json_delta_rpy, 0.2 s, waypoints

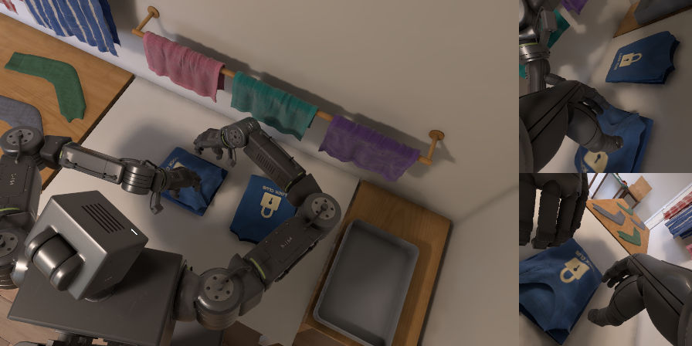R 511 -82 940, 0 3 -100, 17 99 3, 45, tips 12 11 104, 18 68 105, 3 68 105, -11 68 102, -24 70 92. L 376 -46 940, 2 -3 -100, -63 78 -4, 45, tips 12 -11 105, 18 -68 105, 3 -68 105, -11 -68 102, -23 -70 91. Base. Camera -25 -249 1999, 43 1 -90, 17 -98 8

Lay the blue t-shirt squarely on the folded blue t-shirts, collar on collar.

{"right": {"position": {"x": 4.1, "y": 14.4, "z": -4.7}, "rotation": {"roll": 0.5, "pitch": 0.0, "yaw": 1.3}, "grip": 0.57, "thumb": {"thumb_x": 0.0, "thumb_y": -0.6, "thumb_z": 0.0}, "index": {"index_x": -0.1, "index_y": -0.2, "index_z": 0.0}, "middle": {"middle_x": 0.0, "middle_y": 0.5, "middle_z": 0.0}, "ring": {"ring_x": 0.0, "ring_y": 1.0, "ring_z": 0.0}, "little": {"little_x": 0.1, "little_y": -0.4, "little_z": 0.0}}, "left": {"position": {"x": 4.1, "y": 12.6, "z": -4.9}, "rotation": {"roll": -0.3, "pitch": -0.3, "yaw": 11.3}, "grip": 0.57, "thumb": {"thumb_x": 0.0, "thumb_y": 1.0, "thumb_z": 0.0}, "index": {"index_x": 0.0, "index_y": -0.2, "index_z": 0.0}, "middle": {"middle_x": 0.1, "middle_y": 0.7, "middle_z": 0.0}, "ring": {"ring_x": 0.0, "ring_y": -0.2, "ring_z": 0.0}, "little": {"little_x": 0.1, "little_y": 0.7, "little_z": -0.1}}, "base": {"forward": 0.0, "left": -0.2, "turn_left": 0.0}}
